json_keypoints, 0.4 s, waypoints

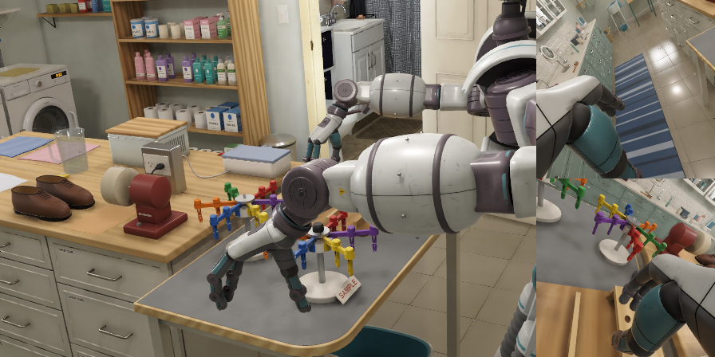R 629 -520 163, 1 3 -100, 63 78 3, 45, tips 21 25 153, 33 90 155, 9 90 155. L 423 601 336, 0 0 -100, -100 0 0, 119, tips 21 14 152, 30 -130 154, 6 -130 154. Base. Camera 2 1582 952, 35 -87 -35, -94 -33 -9
{"right": {"points": [628.1, -523.3, 282.8, 608.5, -544.7, 161.9, 649.2, -494.5, 163.7], "thumb": [21.2, 25.2, 153.4], "index": [33.2, 90.2, 154.6], "middle": [8.7, 90.2, 154.7]}, "left": {"points": [422.8, 600.8, 455.6, 353.4, 600.8, 335.5, 492.4, 600.8, 335.7], "thumb": [21.5, 13.6, 151.9], "index": [29.9, -129.7, 153.6], "middle": [5.8, -130.2, 154.5]}, "base": [0.0, 0.0, 0.000]}

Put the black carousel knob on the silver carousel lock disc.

{"right": {"points": [583.8, -608.6, 181.0, 569.9, -637.1, 60.8, 597.2, -578.5, 61.2], "thumb": [21.0, 25.2, 153.3], "index": [33.2, 90.4, 154.6], "middle": [8.7, 90.1, 154.8]}, "left": {"points": [423.1, 600.7, 455.5, 353.6, 600.7, 335.6, 492.6, 600.8, 335.5]}}
